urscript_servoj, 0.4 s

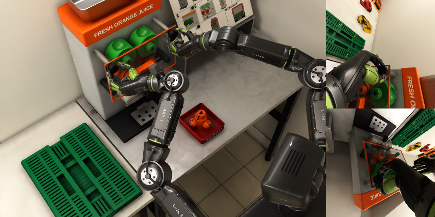R joints 140 23 -125 68 -58 37 59, 687 -126 405, 100 1 1, 0 63 -78, 25, tips 15 26 124, 24 66 125, 7 66 125, -10 40 62, -21 40 56. L joints 98 4 -55 65 2 -103 169, 685 128 406, 100 1 0, 1 -89 45, 25, tips 16 -28 123, 24 -68 125, 6 -68 124, -10 -40 61, -21 -40 55. Torso joints 311. Base. Camera -80 509 1305, 48 -36 -80, -62 -78 -2
servoj([2.4353, 0.4050, -2.1741, 1.1828, -1.0091, 0.6484, 1.0230]) # right
rq_move(189) # right
set_thumb([0.015, 0.026, 0.124]) # right
set_index([0.024, 0.066, 0.125]) # right
set_middle([0.007, 0.066, 0.125]) # right
set_ring([-0.010, 0.040, 0.062]) # right
set_little([-0.021, 0.040, 0.056]) # right
servoj([1.7103, 0.0753, -0.9640, 1.1364, 0.0339, -1.7989, 2.9425]) # left
rq_move(189) # left
set_thumb([0.016, -0.028, 0.123]) # left
set_index([0.024, -0.068, 0.125]) # left
set_middle([0.006, -0.068, 0.124]) # left
set_ring([-0.010, -0.040, 0.061]) # left
set_little([-0.021, -0.040, 0.055]) # left
set_torso([0.311])
set_base([0.000, 0.000, 0.0000])

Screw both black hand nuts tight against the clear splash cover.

servoj([2.3448, 0.5746, -2.0905, 1.3251, -0.8909, 0.2873, 1.2660]) # right
rq_move(228) # right
set_thumb([0.018, 0.055, 0.113]) # right
set_index([0.021, 0.051, 0.120]) # right
set_middle([0.006, 0.052, 0.119]) # right
set_ring([-0.010, 0.041, 0.057]) # right
set_little([-0.021, 0.041, 0.053]) # right
servoj([1.7319, 0.1962, -1.2663, 1.2810, -0.0808, -1.7296, 2.6575]) # left
rq_move(229) # left
set_thumb([0.017, -0.055, 0.113]) # left
set_index([0.022, -0.052, 0.121]) # left
set_middle([0.006, -0.054, 0.119]) # left
set_ring([-0.010, -0.041, 0.057]) # left
set_little([-0.021, -0.041, 0.051]) # left
set_base([0.000, 0.000, -0.0001])
